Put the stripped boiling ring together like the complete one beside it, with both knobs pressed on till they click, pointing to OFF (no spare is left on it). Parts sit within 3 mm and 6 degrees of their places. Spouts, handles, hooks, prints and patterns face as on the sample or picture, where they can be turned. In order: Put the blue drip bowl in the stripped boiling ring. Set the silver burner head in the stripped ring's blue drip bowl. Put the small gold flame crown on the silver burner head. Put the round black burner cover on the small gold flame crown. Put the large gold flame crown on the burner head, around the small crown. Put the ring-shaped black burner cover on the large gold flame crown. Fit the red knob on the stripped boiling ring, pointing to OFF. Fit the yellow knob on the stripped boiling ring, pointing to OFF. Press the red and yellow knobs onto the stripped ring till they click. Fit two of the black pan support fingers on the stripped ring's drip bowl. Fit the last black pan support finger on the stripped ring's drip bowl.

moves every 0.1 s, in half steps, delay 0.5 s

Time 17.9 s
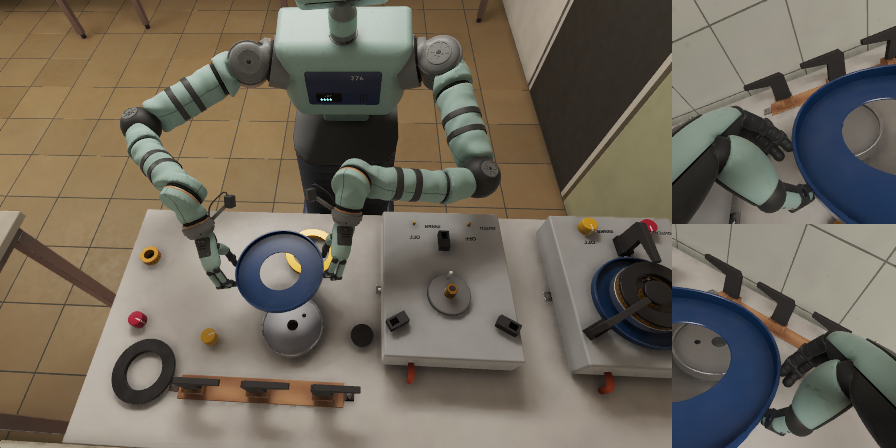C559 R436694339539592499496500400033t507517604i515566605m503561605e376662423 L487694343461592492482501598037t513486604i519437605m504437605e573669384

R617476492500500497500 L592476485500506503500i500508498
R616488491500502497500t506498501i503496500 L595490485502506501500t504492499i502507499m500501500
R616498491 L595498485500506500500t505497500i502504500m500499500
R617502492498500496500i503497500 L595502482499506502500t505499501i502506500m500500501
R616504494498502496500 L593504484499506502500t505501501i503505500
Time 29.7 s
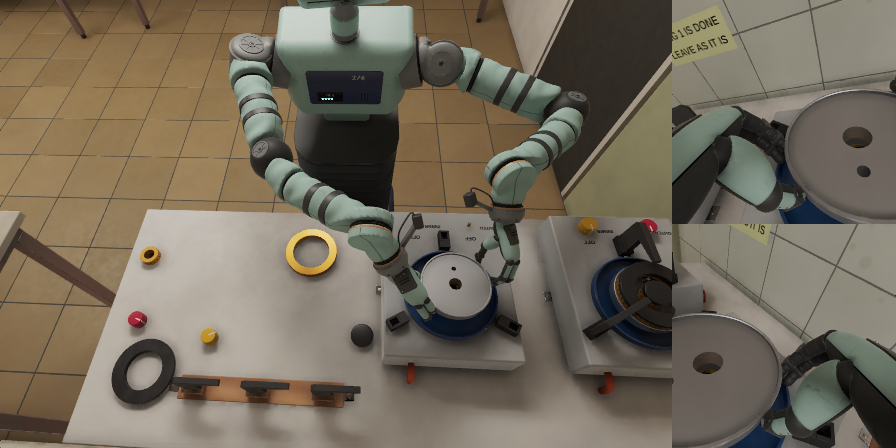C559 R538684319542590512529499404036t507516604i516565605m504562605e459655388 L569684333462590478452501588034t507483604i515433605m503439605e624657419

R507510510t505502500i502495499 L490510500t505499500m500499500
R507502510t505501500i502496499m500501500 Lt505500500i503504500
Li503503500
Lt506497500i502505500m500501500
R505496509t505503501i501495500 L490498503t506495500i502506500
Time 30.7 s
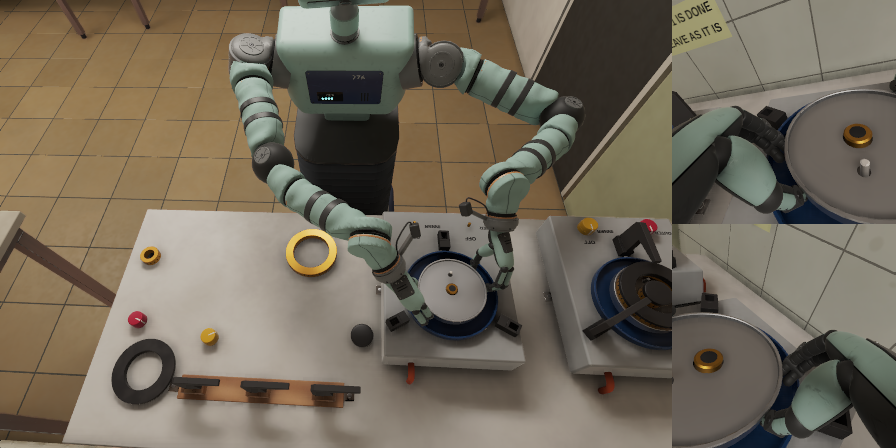C559 R538692319542590512529499404035t508516604i516566605m504562605e459659389 L569692333462590478452501588035t507483604i515433605m503439605e624661420

R477486497i501501500e486492495 L517486511t501502500
R480468497t500499500e492486497 L515468509
R479456501t499500500e488482496 L511456506
R455474519500504500500t499501500e445502493 L508466496499510492500
R426500537500508500500 L505484484499520484500
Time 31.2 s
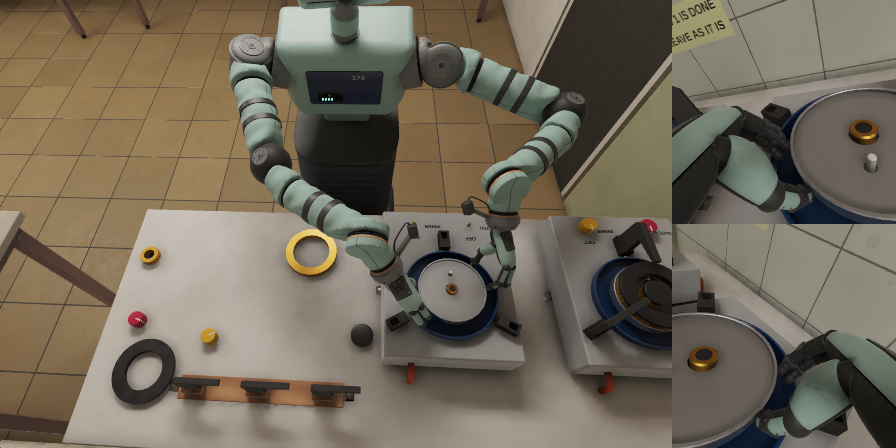C559 R536692319542590512528500404041t512513604i517566605m504566605e458660388 L571692334462590478451501587040t512487605i517434606m503434606e625659421

R409514546500510500500 L503492477500526480500
R404516549500510500500 L503494477499528479500
R404516552503510500500 L506494476499528479500
R404516552503508500500 L506494476499526479500
R402516551502508501500 L504494478499528479500
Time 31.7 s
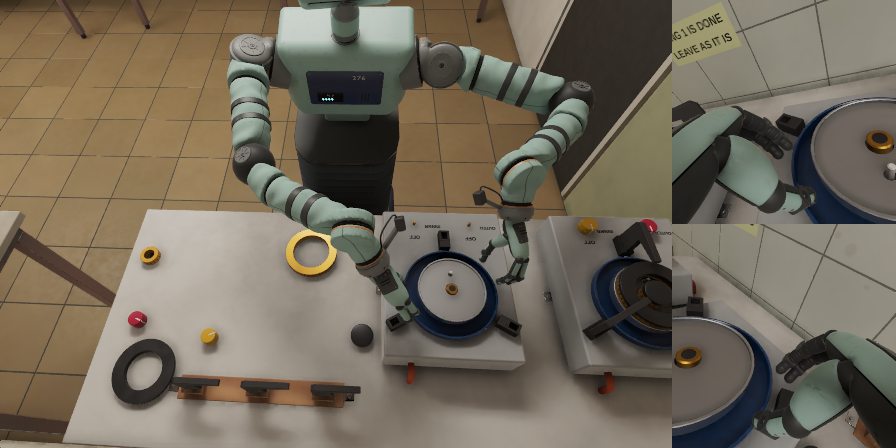C559 R527686320542590510526499403042t513512604i518567605m504567605e449657386 L575685334464591479456503590042t513488605i518434606m503433605e627654424

R402516551502510501500 L504494478499528479500
R402516551502510501500 L503494477499526479500
R402518551502510501500 L506494476497526478500
R402520551502510501500 L504494478499528479500
R405522551502510501500 L504494478499528479500
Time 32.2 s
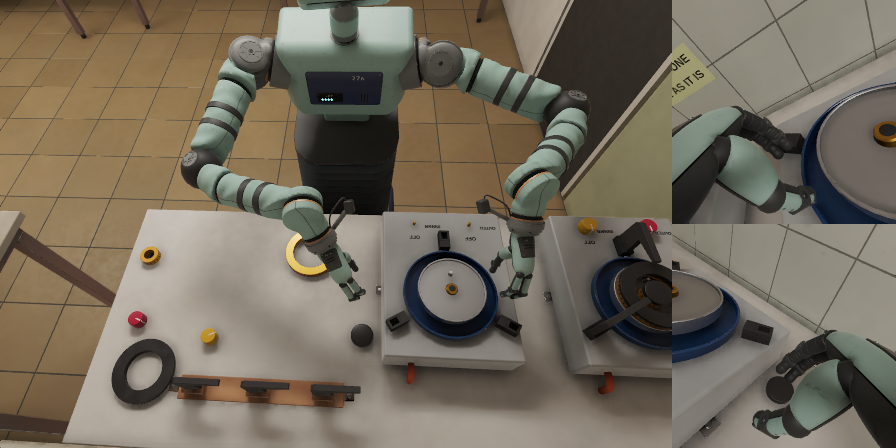C559 R504690332543590506517499402042t513512604i518567605m504567605e418665391 L577685328477596486479509597042t513488605i518434606m503433605e624656418

R407526549502510501500 L504494478499528479500
R408534548502510501500 L504494478499526479500
R412540546502510501500 L506496476499526479500
R419542543502510501500 L506496476499528479500
R435536535502508501500 L506494479499528479500
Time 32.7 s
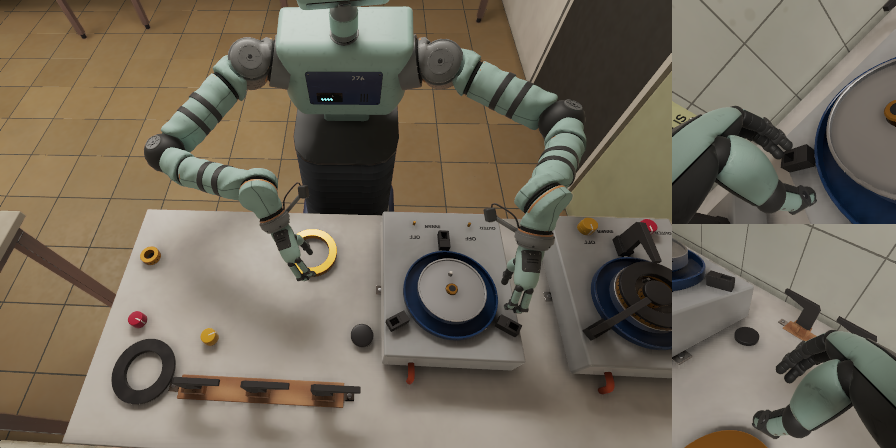C559 R475696346543590501506499400042t513512604i518567605m504567605e393667405 L579684320496599490511511599042t513488605i518434606m503433605e620657412

R452526526 L506496479499526479500
R473512515502502501500 L506496479497524480500
R492502507 L505496484498522483500
L503496492500512490500
hold
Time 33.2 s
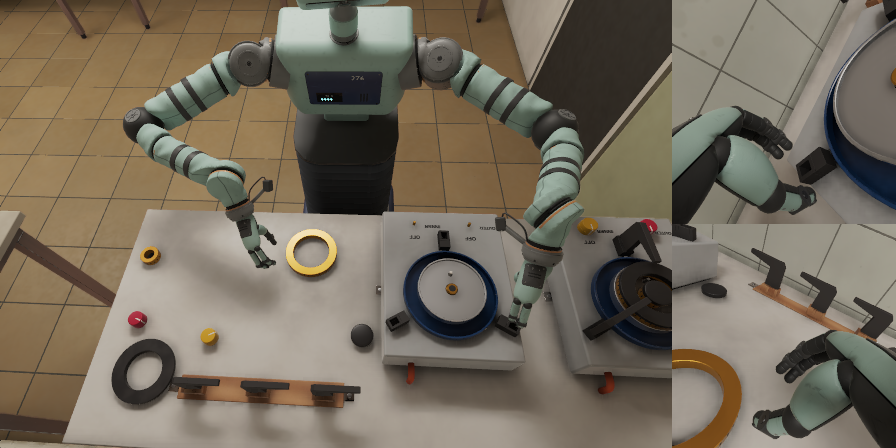C559 R452707358542591498497499400042t513512604i518567605m504567605e375666426 L581684313513598488538506592042t513488605i518434606m503433605e615658406

hold
L500496503
hold
B500494500
B500483500
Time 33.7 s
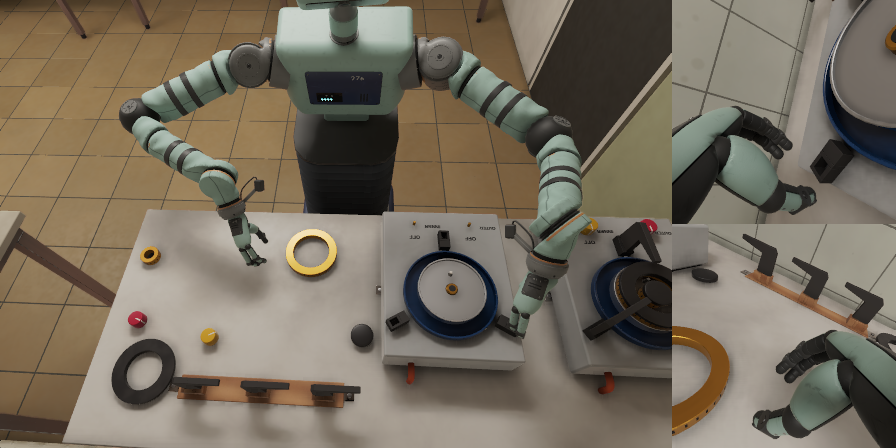C559 R447710361542591498495500400042t513512604i518567605m504567605e372664433 L583683308524596484555500584042t513488605i518434606m503433605e610658401

B501472500
B501462500
B501452500
B501445500
B501440500
B501437500
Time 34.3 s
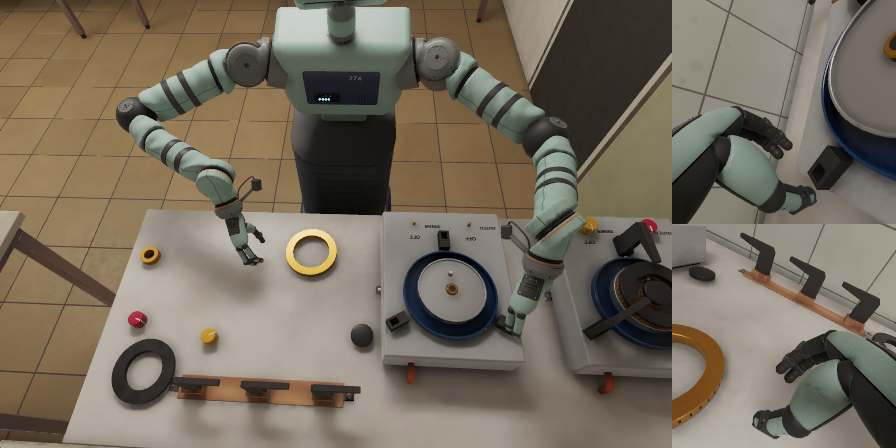C559 R443709361541591498495500400042t513512604i518567605m504567605e368664433 L580684309523596484554501584042t513488605i518434606m503433605e607658401

B501436500
B501437500
B501441500
B501447500
B501455500
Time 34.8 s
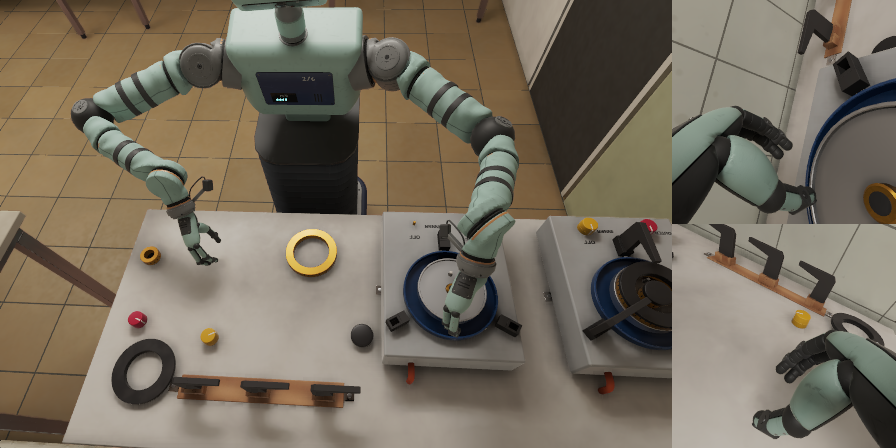C559 R413710362542591498495500400042t513512604i518567605m504567605e341664434 L549683310524596484555500584042t513488605i518434606m503433605e580658402

B501464500
B500474499
B500486500
hold
hold
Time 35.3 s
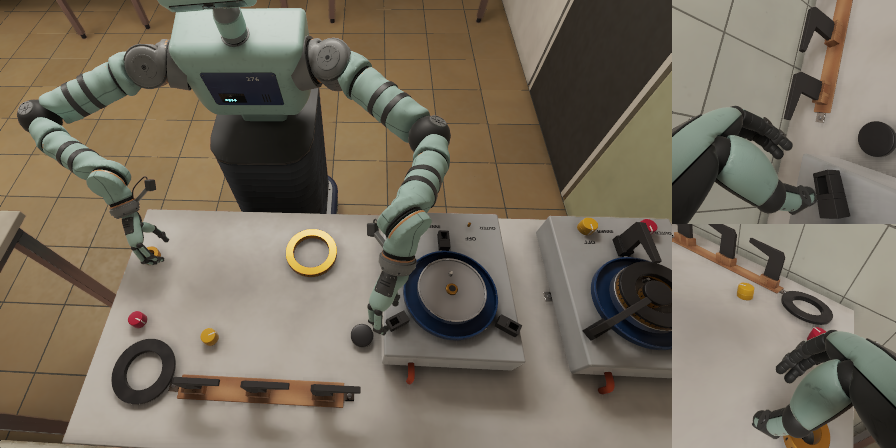C559 R380710363542591498495500400042t513512604i518567605m504567605e308664434 L516683311524596484554500584042t513488605i518434606m503433605e547658403

hold
hold
hold
hold
hold
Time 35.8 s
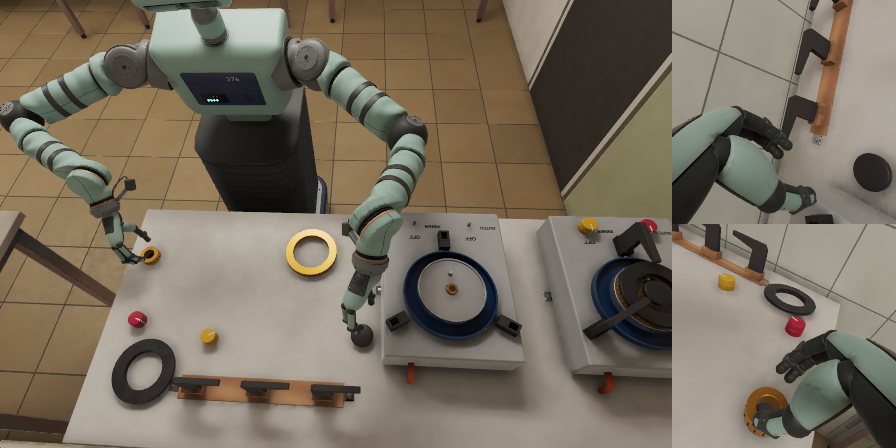C559 R371710363542591498495500400042t513512604i518567605m504567605e296664435 L507683311524596484554500584042t513488605i518434606m503433605e535658404

hold
R498498503t500498500i500502500m500502500 L500518503t500502500i500498500m500498500
R493498502t500492500i500508500m500508500 L499538502t500507500i500492500m500492500
Rt500490500i500510500m500510500 L497556500t500512500i500488500m500488500
L496570502
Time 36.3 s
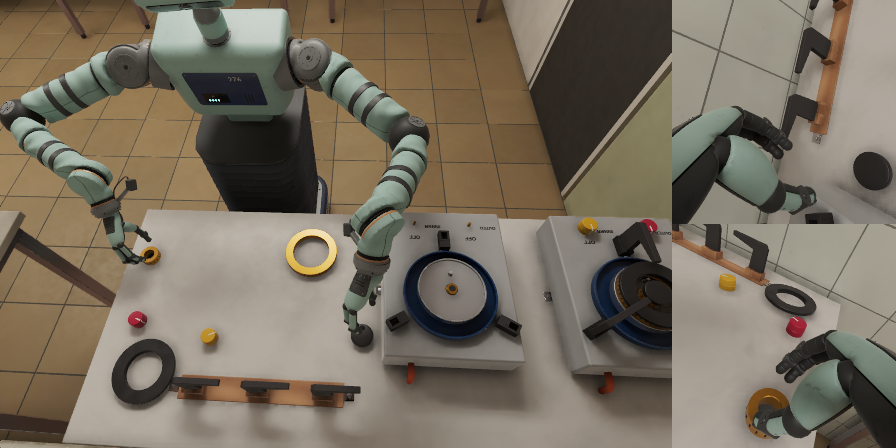C559 R371710363542591498495500400042t513512604i518567605m504567605e296664435 L507683311524596484554500584042t513488605i518434606m503433605e535658404

L497576500
R500496503 L497574500498500499500
Rm500501500 L497560500
Rt500499500 L499542502
L498522503
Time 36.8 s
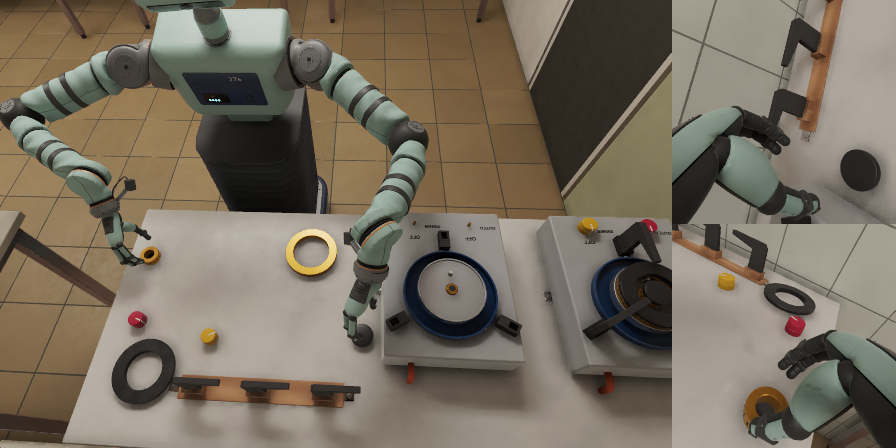C559 R370710363542591498495500400057t512505604i518575605m504574605e296664435 L507694311524596484554500584059t513496605i518424606m503424605e535662404

hold
L500496503
hold
hold
hold
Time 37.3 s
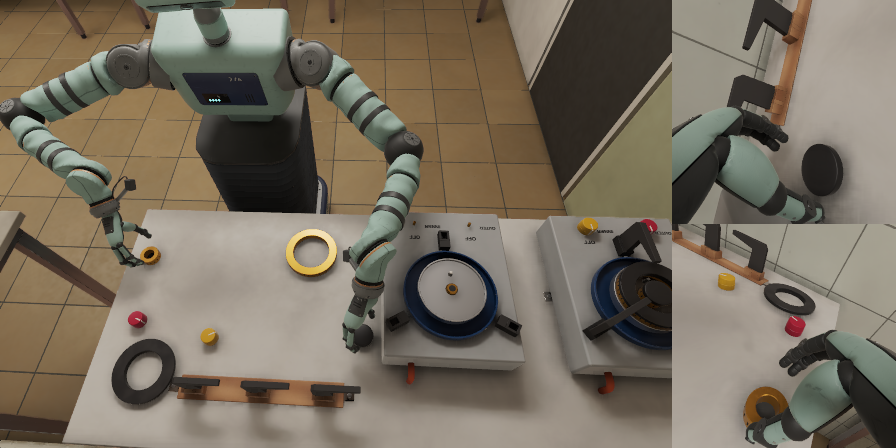C559 R371710363542591498495500400063t512502604i518577605m504577605e296664435 L506711310524596484554500584067t513501605i518422606m503421605e533670405

L499496502
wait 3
R499516502500502497500 L498514503
R499532502 L498532503501500498500
R499536502 L499536502
R499532502 L499530502
R499518504 L500516503
R500504503
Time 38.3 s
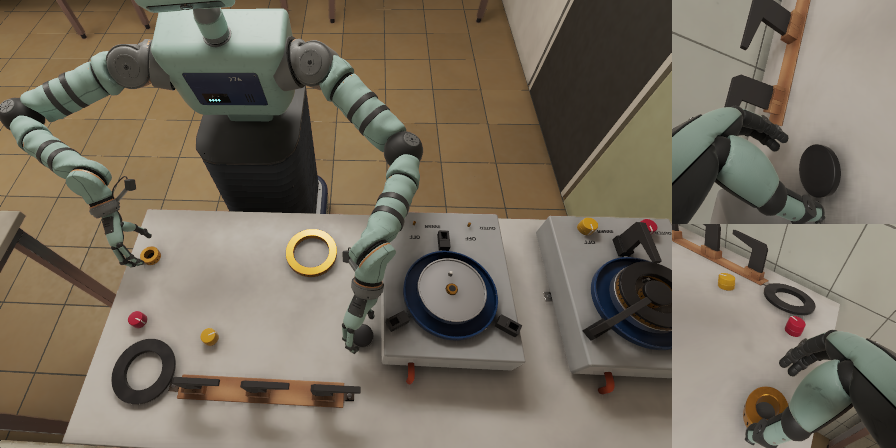C559 R371710363542591498495500400063t512501604i518577605m504577605e296664435 L506711310524596484554500584067t513501605i518422606m503421605e533671406

hold
hold
hold
hold
R499498502
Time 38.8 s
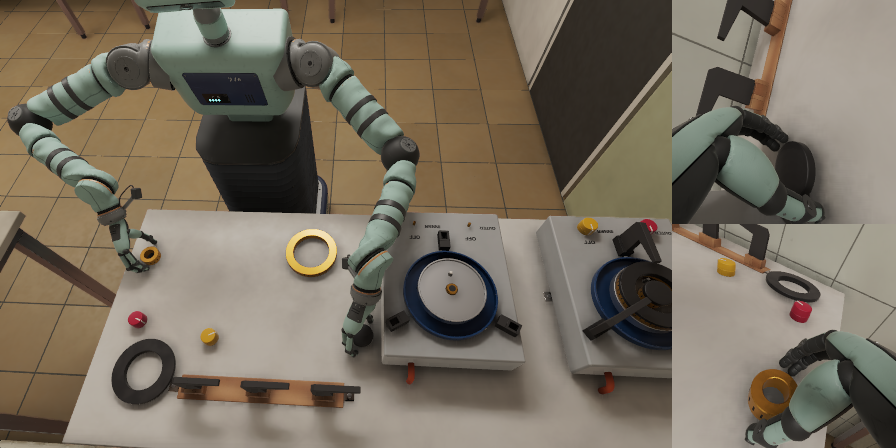C559 R370718363543590498494500400063t512501604i518577605m504577605e297669437 L506719310525596484554500584067t513501605i518421606m503421605e532675406

L499500502i500499500
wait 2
Rt500504500i500496500m500497500 Lt500498500i500502500m500503500
Rt500506500i500494500m500495500 Lt500495500i500504500m500505500
Rt500506500 Lm500505500
Rt500506500i500494500m500495500 Lt500496500i501505500m500505500
Rt500505500i500495500m500495500 Lt500496500i501505500m500505500
Rt500505500i500495500m500495500 Lt500496500i501505500m500505500
Rt500505500i500495500m499495500 Lt500496500i500505500m500505500
Rt500499500i500495500m499495500 Lt500496500i500506500m500505500
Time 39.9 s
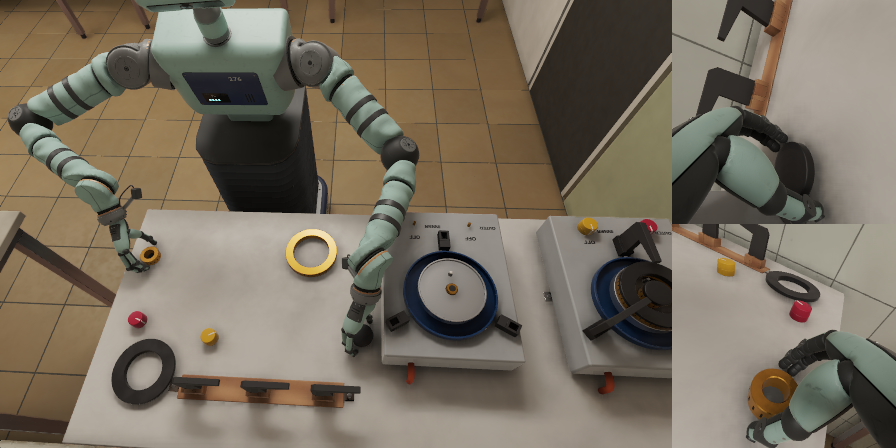C559 R370718363543590497494500400058t512504604i518574605m504576605e297669437 L506719310525596484554500584064t513499605i517422605m503424605e532675406

Ri500501500m500495500 Lt500496500i500506500m500505500
Ri500501500m500495500 Lt500501500i500506500m500499500
Rm500495500 Li501506500m500499500
Rt500502500i500499500m499500500
Rt501508500i500495500m500499500 Li501506500
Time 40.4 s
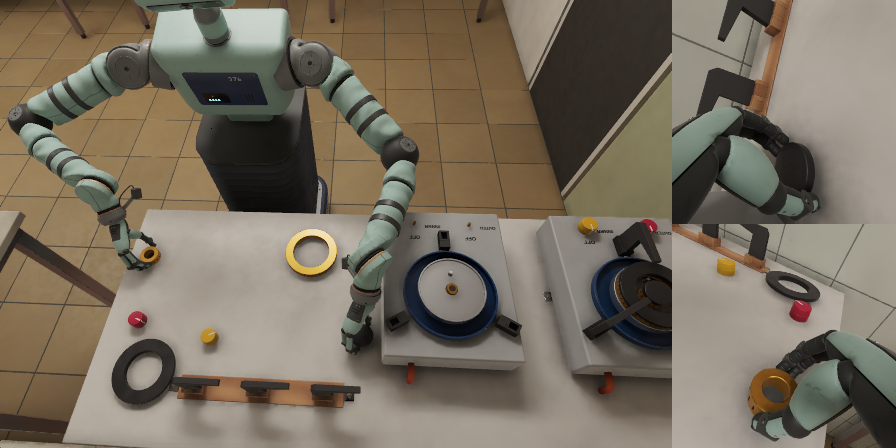C559 R370718363543590497494500400045t512511604i518567605m504569605e297669437 L506719310525596484554500584053t513493605i517425605m503431605e532675406

Rt501515499i500491499m500497499
Rt501518498i499490499m500495499 Li500505500
Rt501516498 Lt500497500i500502500m500501500
Rt501517497i499488498m500493499 Lt500490500i500505500m500503500
Rt500514498i500490498 Lt500484499i500509499m500505499
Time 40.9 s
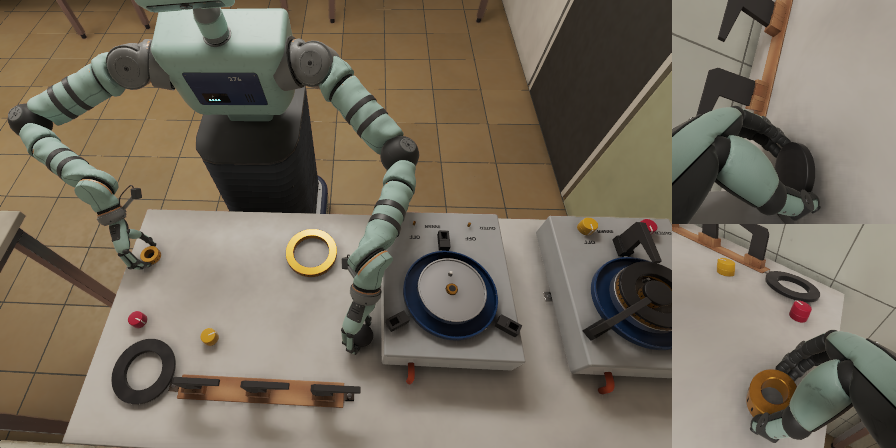C559 R370718363543590497494500400044t512509604i518567605m503564605e297669437 L506719310525596484554500584050t513494605i518431605m503431605e532675406

R500496500t500511498i500491498m500494499 L503498502t501483498i500511499m500506499
R500486500i500492499 L503488502t501483498i500513498m500507498
R506476499t500513498m500496499 L499474504m500508498
R534466488500498500500 L482448514500506500500
R564462476500496500500 L466426524500512500500
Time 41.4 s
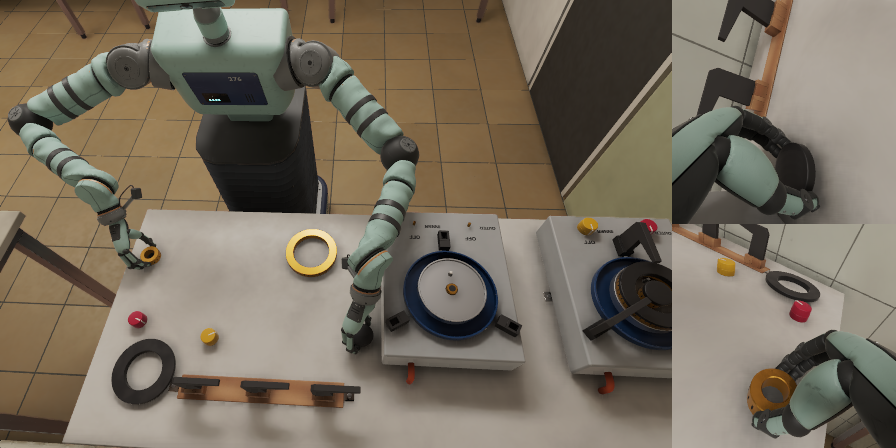C559 R370718363543590497494500400040t513512605i517565606m503564605e297669437 L506719310525596484554500584048t513493605i518432605m503432606e532675406

R580462468500494500500t501515498i500491498m501495499 L458416528500516500500
R584462466500494500500t502516498i499490498m501494499 L454412530500516500500
R586462468498494499500t502518497i499489498 L451408531500516500500
R584460466498496499500 L453408532500518500500
R584460466497496500500 L453408532500516503500
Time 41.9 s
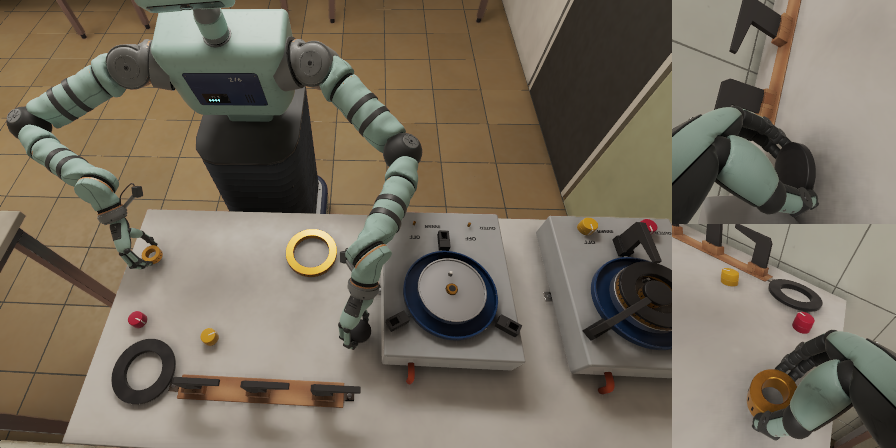C559 R373714362543590498495500400040t512511604i518564605m503564605e298669433 L504714311525596484556500583045t513491605i518433605m503433605e533672406

R586460468498494499500 L453408532500516503500
R584460466500494500500 L453408532500518500500
R585460465500496500500 L454410530500516500500
R584460466498496499500 L456422527500514500500
R584460466498494499500 L466436522500512500500
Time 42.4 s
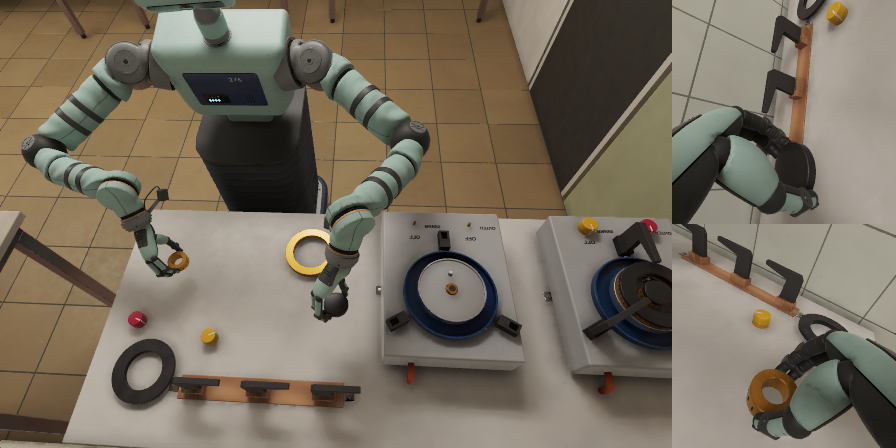C559 R399704351543590500500500400040t512511604i518564605m504564605e313673414 L491688320522595479569500572045t513491605i518434605m503433605e536662406

R582460465498494499500 L481462515
R582462465498496499500
R584462466498496499500 L499494502
R581462467498496499500
R572464469498496499500 L498496503
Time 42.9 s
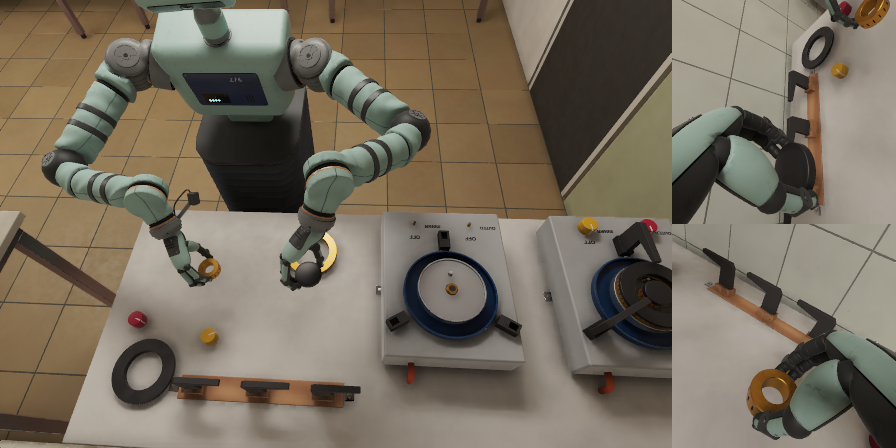C559 R423694341542591503506501400040t512511604i518564605m504564605e334669397 L479666327519595476579500562045t513491605i518434605m503433605e534652402

R560470475498496499500
R533480487
hold
hold
hold
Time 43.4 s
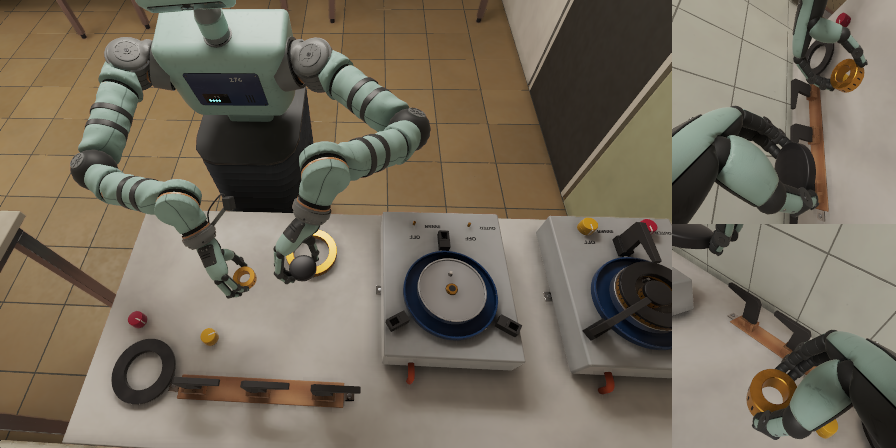C559 R444685332542591505511501401040t512511604i518564605m504564605e359662389 L477664327518596476580500560045t513491605i518434605m503433605e533649401

R496496502498500499500
Lm501506499
B502503503
R498496503 B507511512
B513523525
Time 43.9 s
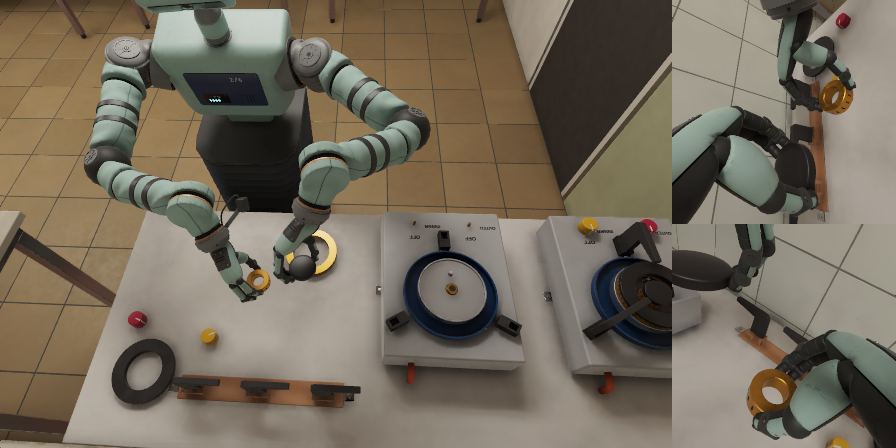C559 R452682328542591506512500401040t512511604i518564605m504564605e369658388 L477664328518595476580500560045t513491605i518434605m503433605e533650401

B519534537
B524543546
B527550553
B528553556
B528551556
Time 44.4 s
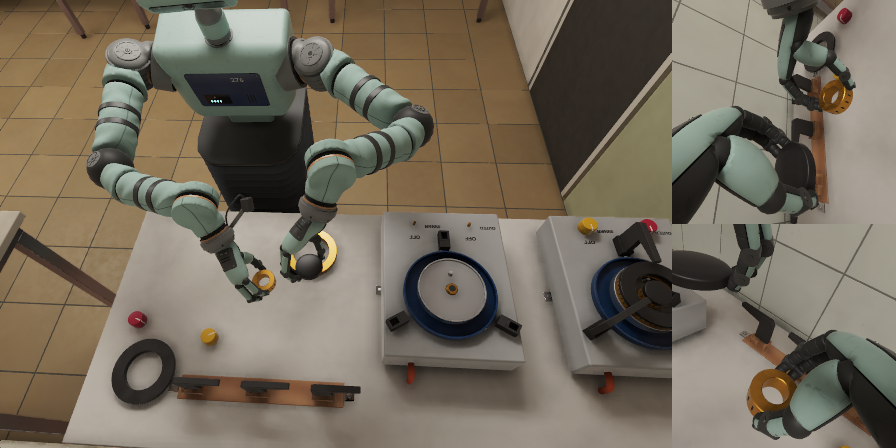C559 R458681327543590506515499401040t512511604i518564605m504564605e372658386 L483663328519595476578500563046t513491605i518434605m504433605e536650402

B526547552
B522541544
B517531533
B512520522
hold
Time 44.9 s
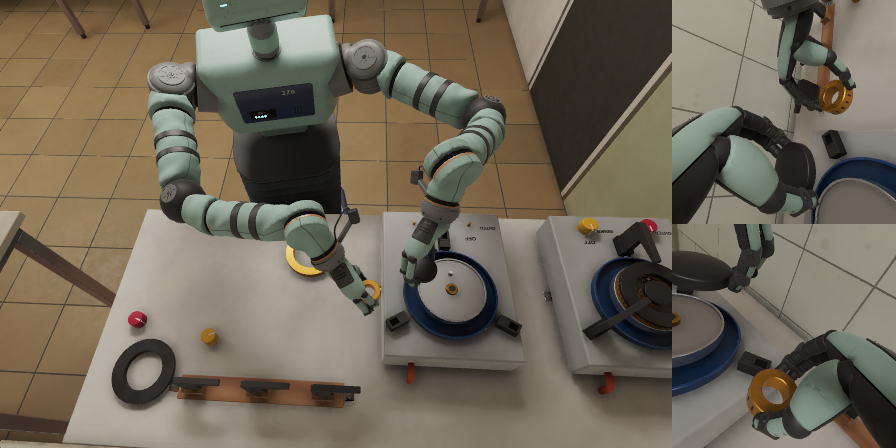C559 R516682322540590514534500406040t512511604i518564605m504564605e415658365 L540664327522596481565500576046t513491605i518434605m504433605e574650410

hold
hold
hold
hold
hold
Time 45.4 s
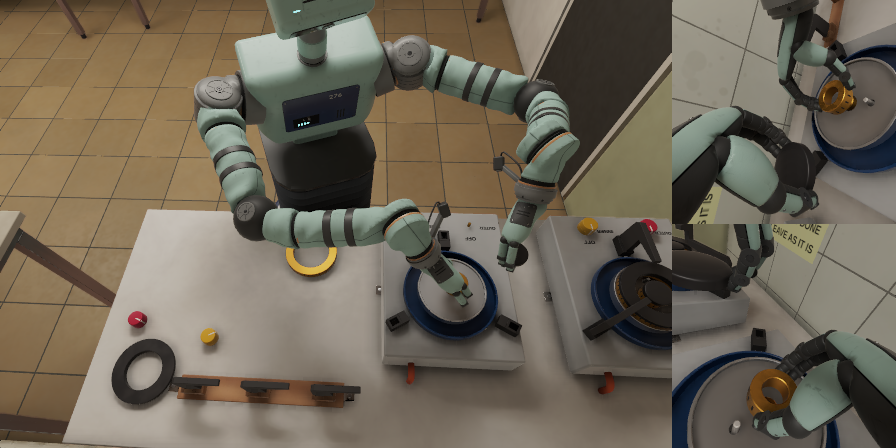C559 R554682325538591519545500411040t512511604i518564605m504564605e452658353 L577664333524596484554501584046t513491605i518434605m504433605e603649422

hold
hold
hold
hold
R500508503498500503500
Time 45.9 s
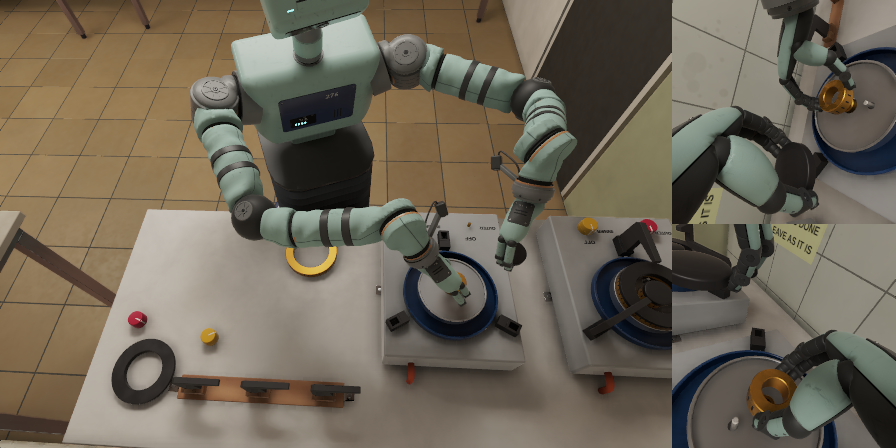C559 R553682326538590519546500411040t512511604i518564605m504564605e453658353 L577664333525596484554500584046t513491605i518434605m504433605e603650422

R500518503496500505500
R500518503
R498514503499500502500
R496512502
R496510502
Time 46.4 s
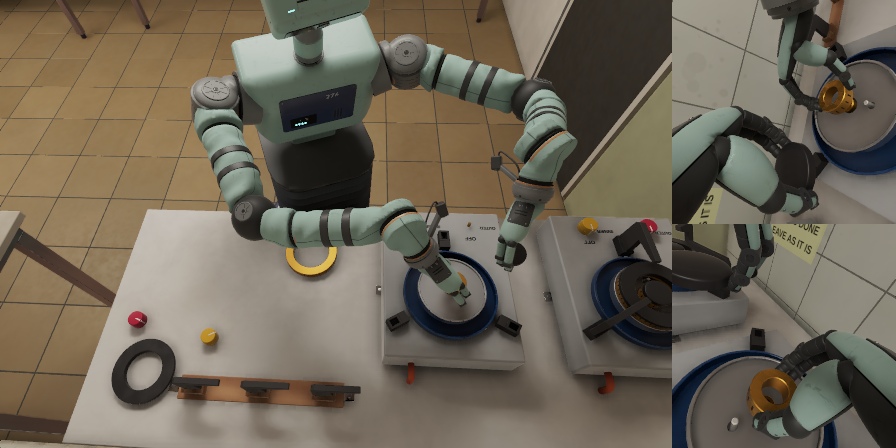C559 R553682325538590519546500411040t512511604i518564605m504564605e453658353 L576663333525595484554500584046t513491605i518434605m504433605e603650422

hold
hold
R498498503t501513499i500492499m500495499
Rt500504500i500497500m500498500
Rt500499500i500501500m500501500
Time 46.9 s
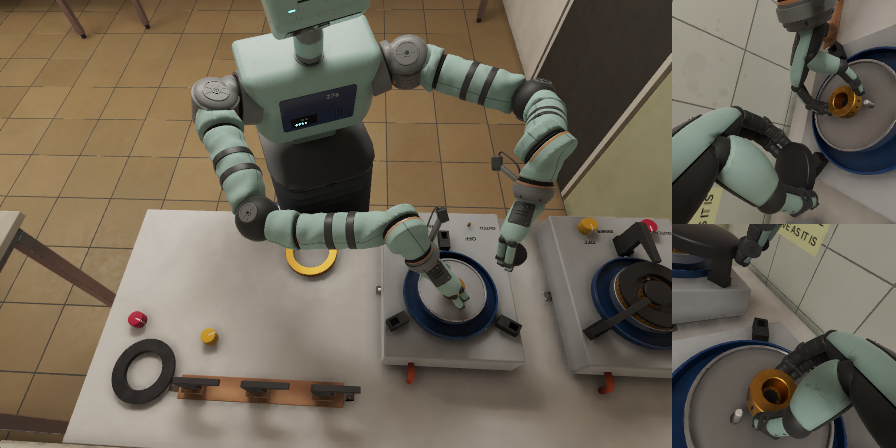C559 R553687325535592518546500411040t512511604i518564605m504564605e454660354 L576664333525596484554500584046t513491605i518434605m504433605e603650422

Rt500499500i500501500m500502500
Rt500499500i500502500m500502500
Rt500498500i500502500m500503500
Rt500495500i500506500m500508500
Rt500494500i500508500m500511500
Rt500496500m500512500
Rt500499500m500509500
R497496500m500506500
R497486500m500502500
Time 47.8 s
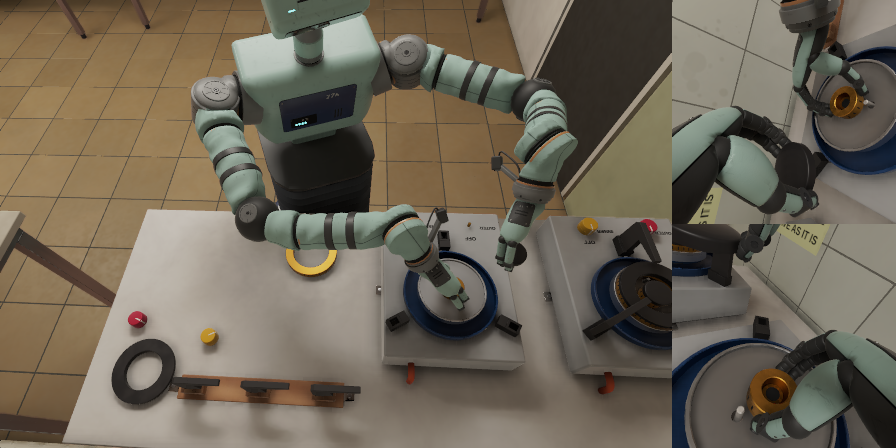C559 R553688326536592518546499411045t512508604i518567605m504565605e454661354 L576664333525596484554500584046t513491605i518434605m504433605e603650422

R496476502m500500501
R498466503m500496500
R494462501 L493498502
R478470483 L480508497
R461480462 L463520492
